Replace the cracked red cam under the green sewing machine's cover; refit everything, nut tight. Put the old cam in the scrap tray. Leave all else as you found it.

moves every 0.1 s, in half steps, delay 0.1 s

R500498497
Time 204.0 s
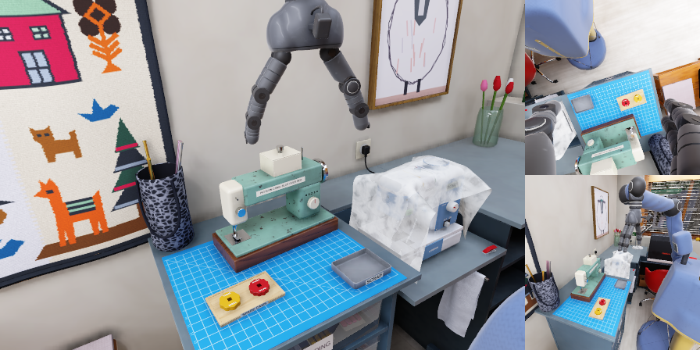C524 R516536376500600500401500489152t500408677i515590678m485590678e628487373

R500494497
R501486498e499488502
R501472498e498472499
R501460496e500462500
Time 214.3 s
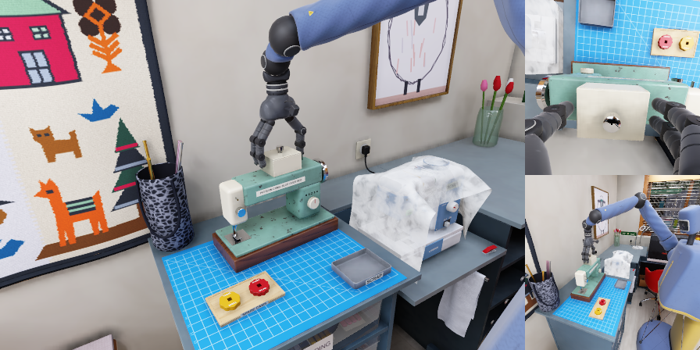C524 R508583475500600500414500449117t500430677i515570678m485570678e616472436

Rt500501500i500495500m500495500
Ri500495500m500495500
Rt500501500i500495500m500495500
Rt500502500i500495500m500495500
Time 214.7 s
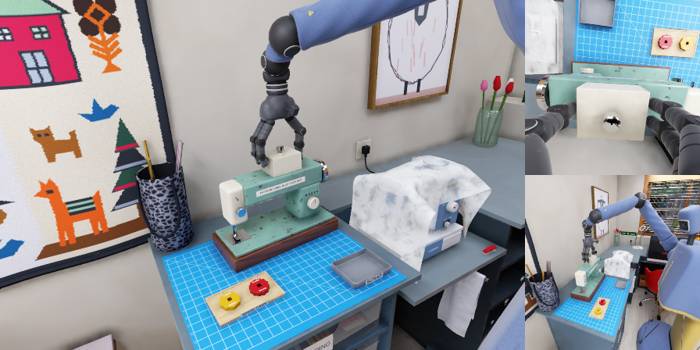C524 R508583475500600500414500449105t500435677i515563678m485563678e616472436

Rt500503500i500495500m500495500
Rt500504500i500495500m500495500
Rt500504500i500495500m500495500
Rt500501500i500498500m500498500
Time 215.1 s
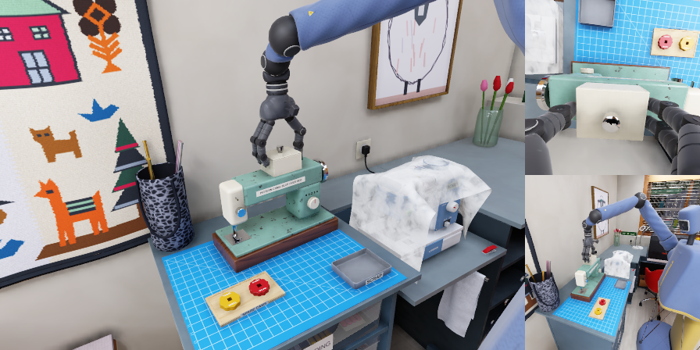C524 R508583475500600500414500449098t500438677i515558678m485558678e616472436

Rt500507500i500494500m500494500
Rt500514500i500490500m500490500
Rt500516500i500488500m500488500
R500490497t500517500i500486500m500486500
R500474497
R498456496
R499440494t500517499
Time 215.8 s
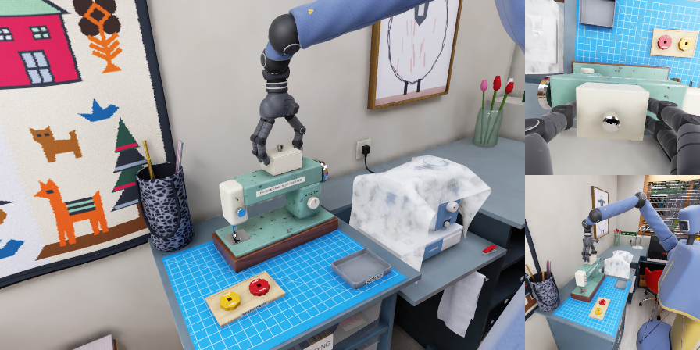C524 R508581475500600500414500449095t500439677i515556678m485556678e616472435

R500440497
R500452497
R498470499
hold
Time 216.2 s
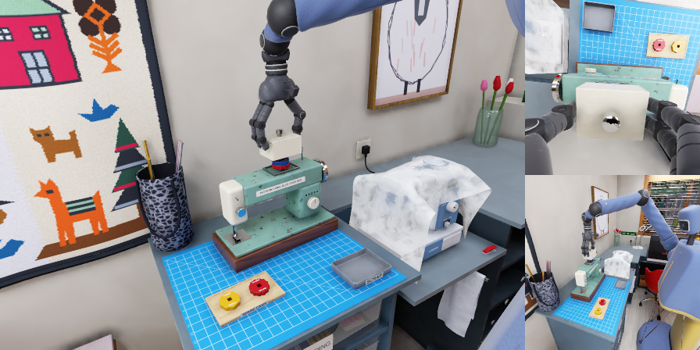C524 R508570475500600500414500449094t500439677i515556678m485556678e616468430

hold
hold
R499496494
hold
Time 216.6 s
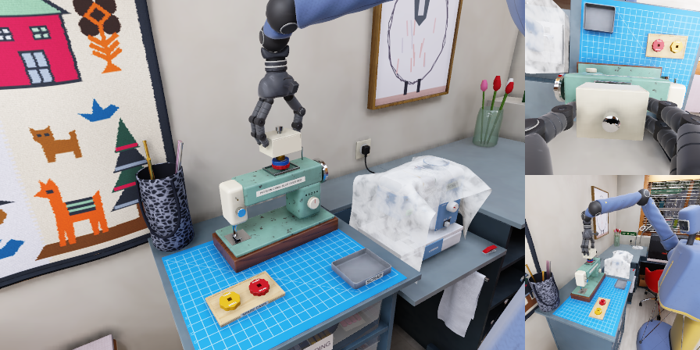C524 R508569475500600500414500449094t500439677i515556678m485556678e616467429

hold
hold
R500496497
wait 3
R512498482
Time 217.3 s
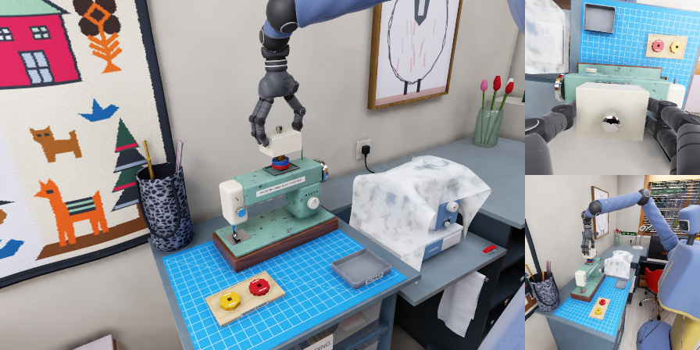C524 R508568475500600500414500449094t500439677i515556678m485556678e616467429

R528498466e531486500
R547496448
R560496430
R569502422
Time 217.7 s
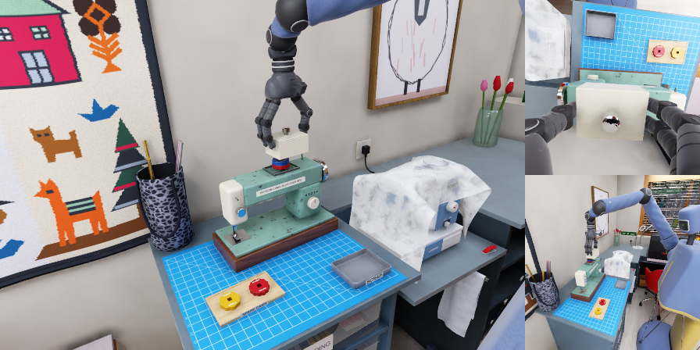C524 R515569468500600500414500449094t500439677i515556678m485556678e624464429

R570514421e574488511
R563534430e560498518
R554558438e544512531
R536582457e521526543
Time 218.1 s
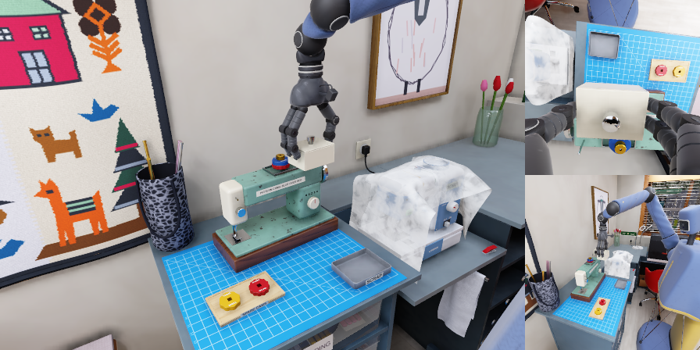C524 R530573452499600501414500449094t500439677i515556678m485556678e641461431

R520598472e498538550
R509604486e482544553
R502604494e473546552
R501604496e467548550
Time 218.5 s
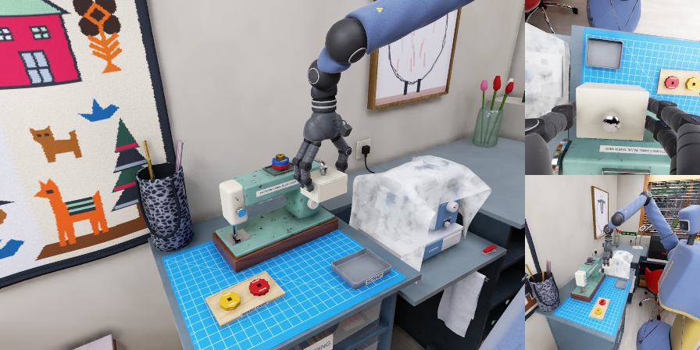C524 R535594446500600500414500449094t500439677i515556678m485556678e643468441

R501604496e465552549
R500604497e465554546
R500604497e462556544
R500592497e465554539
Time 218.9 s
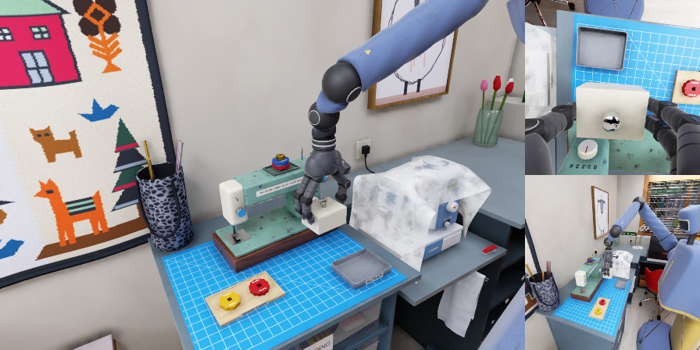C524 R536618445500600499414500449094t500439677i515556678m485556678e635478451

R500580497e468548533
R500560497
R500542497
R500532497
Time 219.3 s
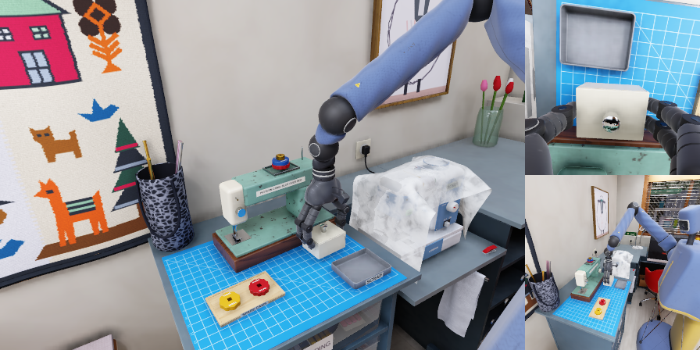C524 R536637445500600499414500449094t500439677i515556678m485556678e628488458

R501530498t500513500i500490499m500490499
R498518499t500505500i500496500m500496500
Rt500501500i500501500m500501500
R500504497501500498500t500499500i500502500m500502500
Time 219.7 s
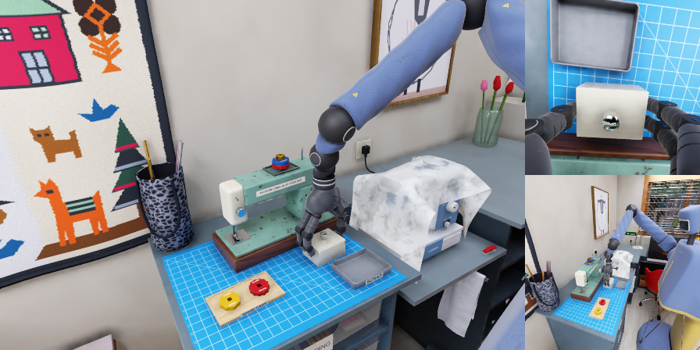C524 R536642445500600500414499449095t500439676i515556678m485556678e626492461

Rt500498500i500503500m500503500
Rt500497500i500503500m500503500
Rt500489500i500512500m500512500
Rt500492500i500511500m500511500
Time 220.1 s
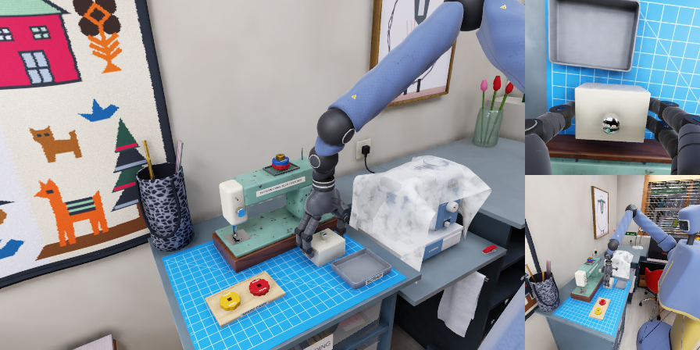C524 R536643445500600500414500449100t500436676i515559678m485559678e625492461

Ri500508500m500508500
hold
hold
Rt500500501
hold
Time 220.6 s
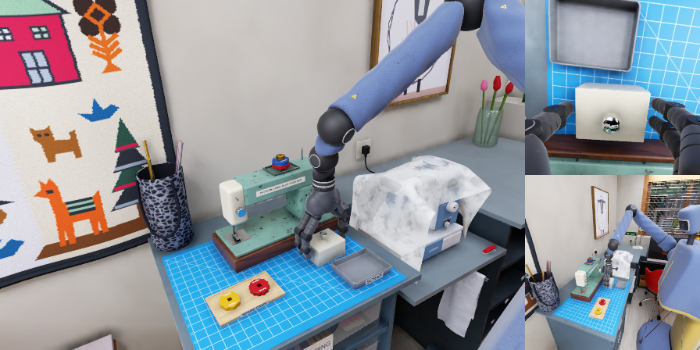C524 R536643445500600500414500449118t500429676i515569678m485569678e625492461

Rt500501500
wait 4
R500498500
hold
hold
R498498499
hold
R500496497
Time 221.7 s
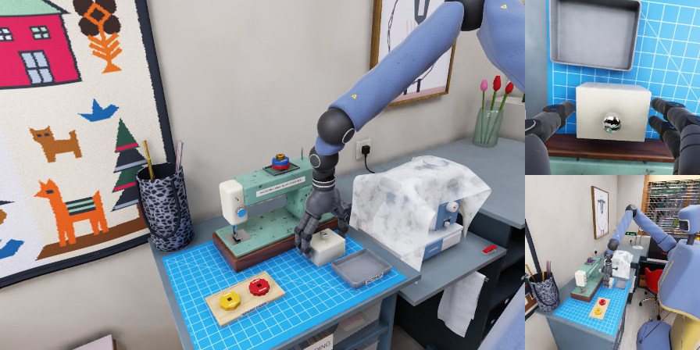C524 R536643446500600500414500449117t500429676i515569678m485569678e625492461

R500482497
R500464497e515482489
R500450497e518474484
R498442496500502500500t500504500i500496500m500496500e521472484
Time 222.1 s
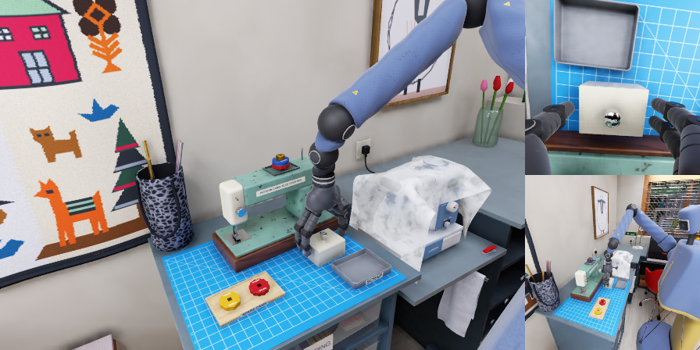C524 R536639446500600500414500449117t500429676i515569678m485569678e627490459

R497434497500512500500t500512500i500488500m500488500e525472485
R498426499500524500500e528472484
R498412499500534500500t500509500i500488500m500488500e534470481
R498402499500544500500i500488500m500488500e533468478
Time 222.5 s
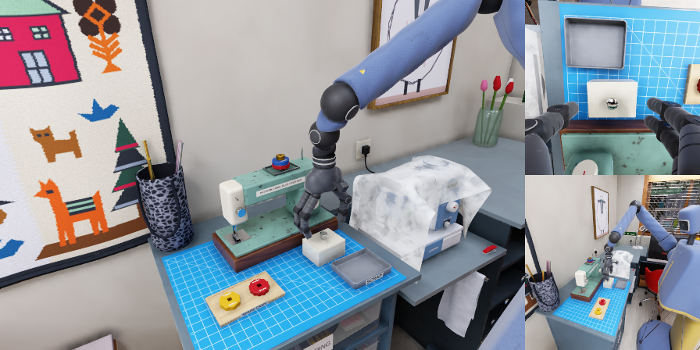C524 R536625446500600500409500458099t500439676i515560678m485560678e633483455

R496398499498548499500t500504500i500488500m500488500e529468477
R492398504498546499500t500505500i500488500m500488500e523470475
R489398507501546498500t500508500i500488500m500488500
R485398511501548498500t500509500i500488500m500488500
